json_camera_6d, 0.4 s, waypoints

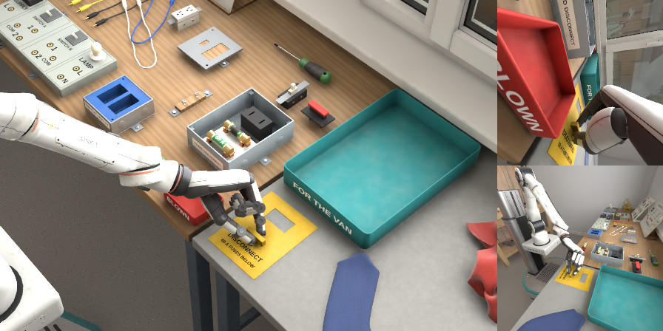R 10 142 1702, 52 83 20, 74 -55 38, 0, tips 19 52 177, 23 83 178, 9 64 89, -14 61 80, -31 59 73. Base. Camera 1394, 0 -66 -75
{"arm": {"position": [0.010, 0.142, 1.702], "rotation": [-0.421, 0.049, 0.905, 0.744, -0.552, 0.376], "gripper": 0.000, "thumb": [0.019, 0.052, 0.177], "index": [0.023, 0.083, 0.178], "middle": [0.009, 0.064, 0.089], "ring": [-0.014, 0.061, 0.080], "little": [-0.031, 0.059, 0.073]}, "base": [0.000, 0.000, 0.000]}

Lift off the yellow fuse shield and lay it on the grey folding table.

{"arm": {"position": [0.010, 0.142, 1.702], "rotation": [-0.421, 0.048, 0.906, 0.745, -0.551, 0.376], "gripper": 0.006, "thumb": [0.019, 0.047, 0.177], "index": [0.022, 0.086, 0.178], "middle": [0.009, 0.063, 0.090], "ring": [-0.014, 0.061, 0.079], "little": [-0.030, 0.059, 0.073]}, "base": [0.000, 0.000, 0.000]}
